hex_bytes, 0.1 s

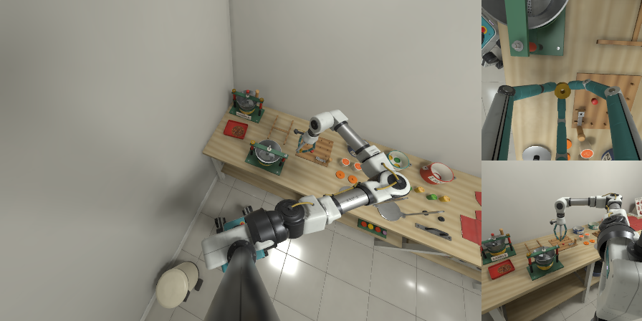R 373 911 467, 0 100 1, 78 -1 63, 23, tips 0 -17 199, 16 9 201, -15 9 200. Camera 1891, -1 92 40, 100 1 0

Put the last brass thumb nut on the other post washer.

89B7427727FE7F45DCF49800800800800800800800800800
